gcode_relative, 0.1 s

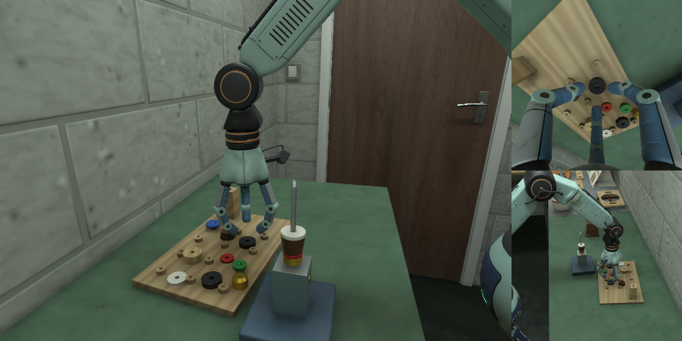R 457 219 919, -1 0 -100, -62 79 0, 41, tips 0 -29 147, 25 14 147, -24 14 147. Base. Camera 133 633 1190, 56 -77 -30, -82 -58 -2

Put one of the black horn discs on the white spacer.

G91 G1 X-0.7 Y0.3 Z-7.2 A0.0 B0.0 C0.0 S40.9
